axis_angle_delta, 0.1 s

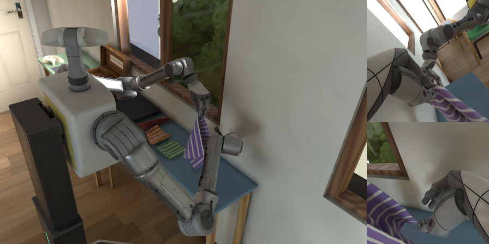R 625 -121 191, -6 70 -71, 100 8 0, 32, tips 15 27 134, 26 75 135, 7 75 135, -11 43 71. L 575 -39 332, 1 -21 -98, -4 98 -21, 0, tips 17 -41 135, 26 -53 136, 6 -51 135, -11 -46 60. Base. Camera -281 -977 1137, 52 65 -56, 79 -61 3

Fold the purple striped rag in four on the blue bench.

right position: 0.1 0.7 -0.6; gripper: 3.2; thumb: 0.0 0.0 0.0; index: 0.0 0.0 0.0; middle: 0.0 0.0 0.0; ring: 0.0 0.1 0.0
left position: 0.0 0.0 0.0; thumb: 0.2 -1.4 -0.5; index: -0.3 0.8 -0.3; middle: 0.0 0.5 -0.3; ring: 0.0 0.1 0.0
base: 0.0 0.0 0.0
